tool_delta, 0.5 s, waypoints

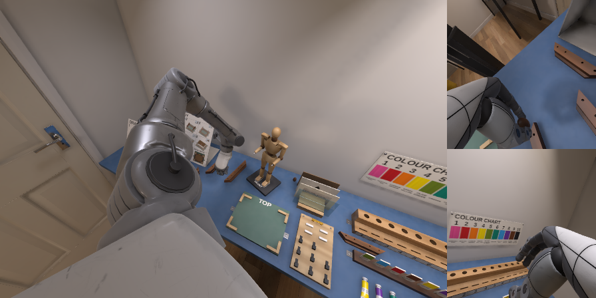R 562 471 44, 27 85 45, 89 -40 23, 42, tips 14 21 134, 26 79 135, 7 80 135, -11 44 71. L 0 709 598, 21 96 20, 47 -28 84, 4, tips 16 -36 134, 17 -66 135, 7 -48 70, -11 -45 61. Base. Head 57 42. Camera 803, 0 67 74, 100 0 0

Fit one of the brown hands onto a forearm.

R500500500500500500499t500501499i501501500m500500500r499500499 L466514465458487501496t501489497i502511497m500499498r500500499 B500500500
